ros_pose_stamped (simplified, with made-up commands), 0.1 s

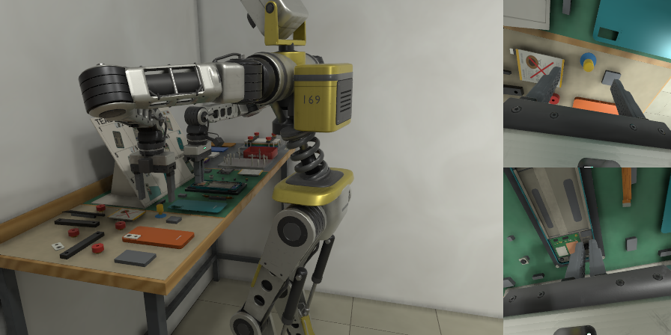R 353 12 38, 1 2 -100, -21 98 2, 8. L 313 256 64, 0 0 -100, -98 -21 0, 80. Base. Camera -411 991 410, 48 -84 -27, -87 -49 -3
right_pose: {position: {x: 0.3529, y: 0.0116, z: 0.0381}, orientation: {x: -0.105, y: 0.994, z: 0.009, w: 0.006}}
right_gripper: {position: 0.0084}
left_pose: {position: {x: 0.3131, y: 0.2560, z: 0.0637}, orientation: {x: 0.778, y: -0.628, z: -0.001, w: 0.002}}
left_gripper: {position: 0.0804}
base: {forward: 0.0000, left: 0.0000, turn_left: 0.000}

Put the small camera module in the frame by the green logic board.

right_pose: {position: {x: 0.3528, y: 0.0112, z: 0.0301}, orientation: {x: -0.105, y: 0.994, z: 0.026, w: 0.013}}
right_gripper: {position: 0.0082}
left_pose: {position: {x: 0.3133, y: 0.2555, z: 0.0638}, orientation: {x: 0.778, y: -0.628, z: -0.002, w: 0.002}}
base: {forward: -0.0002, left: 0.0001, turn_left: 0.000}
